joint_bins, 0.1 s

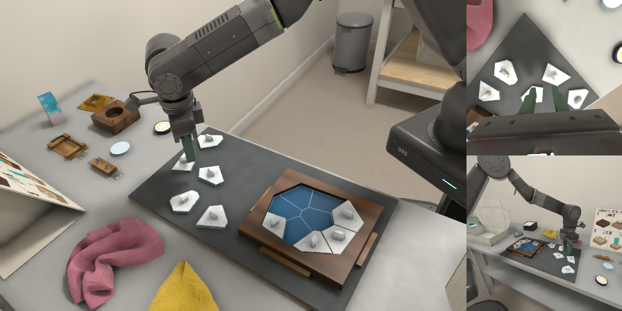R joints 19 55 59 0 66 -4, 640 -264 873, 0 0 -100, -24 -97 0, 32. Torso joints 421. Base. Camera 787 331 1386, -29 -68 -67, -88 47 -10

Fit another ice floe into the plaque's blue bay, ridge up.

130 131 123 128 130 129 74 128 128 128 128
